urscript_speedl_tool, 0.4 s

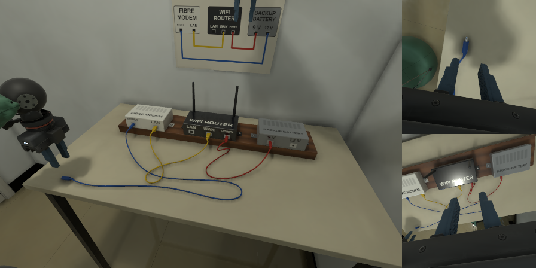R 129 59 687, 0 100 0, 98 0 -22, 32. L -432 415 443, 0 100 0, 18 0 98, 32. Camera 501, 0 59 81, 100 0 0

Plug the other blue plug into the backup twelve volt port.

speedl(in_tool([0.002, -0.001, 0.002, 0.00, 0.00, 0.00]), a=5) # right
rq_move(181) # right
speedl(in_tool([0.012, -0.019, 0.086, 0.00, -0.01, -0.12]), a=5) # left
rq_move(182) # left
